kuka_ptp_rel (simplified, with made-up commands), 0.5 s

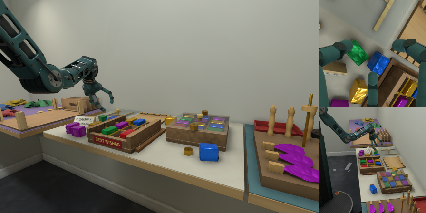R joints -63 29 82 21 -85 101, 336 482 101, 42 12 -90, 68 -69 22, 73, tips 0 -45 152, 39 22 152, -39 22 152. Torso joints 708. Base. Camera 356 -403 261, 33 92 -21, 94 -34 -4

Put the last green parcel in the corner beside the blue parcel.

PTP_REL {A1 0.10, A2 -0.03, A3 -0.24, A4 0.35, A5 0.18, A6 -0.21}
GRIP(73.5)
